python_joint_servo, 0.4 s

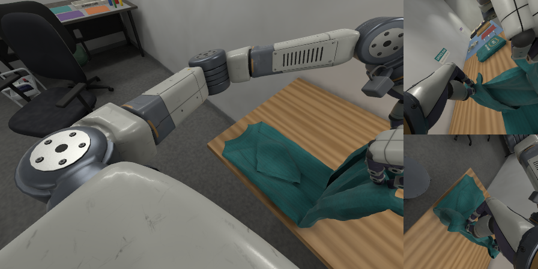R joints 89 47 -57 130 98 -98 -4, 386 -151 287, 18 -37 -91, 17 93 -34, 0, tips 13 35 125, 17 50 125, 7 45 63, -10 42 56, -22 42 51. L joints 84 9 -67 81 95 -55 -25, 543 -179 287, 11 -33 -94, 0 94 -34, 0, tips 14 -40 125, 16 -56 127, 6 -45 63, -10 -43 56, -22 -42 51. Torso joints 658. Base. Head 39 54. Camera 108 45 559, 45 37 -81, 63 -78 0
right.servo_j([1.556, 0.829, -1.001, 2.265, 1.708, -1.705, -0.062])
right.gripper.move(0.000)
right.move_thumb(0.013, 0.035, 0.125)
right.move_index(0.017, 0.050, 0.125)
right.move_middle(0.007, 0.045, 0.063)
right.move_ring(-0.010, 0.042, 0.056)
right.move_little(-0.022, 0.042, 0.051)
left.servo_j([1.460, 0.153, -1.172, 1.406, 1.664, -0.967, -0.431])
left.gripper.move(0.000)
left.move_thumb(0.014, -0.040, 0.125)
left.move_index(0.016, -0.056, 0.127)
left.move_middle(0.006, -0.045, 0.063)
left.move_ring(-0.010, -0.043, 0.056)
left.move_little(-0.022, -0.042, 0.051)
torso.move(0.658)
base.move(0.000, 0.000, 0.000)
head.move(0.677, 0.947)

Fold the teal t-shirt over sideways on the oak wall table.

right.servo_j([1.552, 0.983, -0.965, 2.327, 1.766, -1.706, -0.071])
right.move_thumb(0.020, 0.075, 0.103)
right.move_index(0.025, 0.012, 0.100)
right.move_ring(-0.011, 0.043, 0.056)
left.servo_j([1.469, 0.018, -1.178, 1.310, 1.661, -0.963, -0.465])
left.move_thumb(0.020, -0.080, 0.102)
left.move_index(0.025, -0.013, 0.100)
left.move_little(-0.021, -0.042, 0.051)
base.move(0.004, 0.016, 0.061)
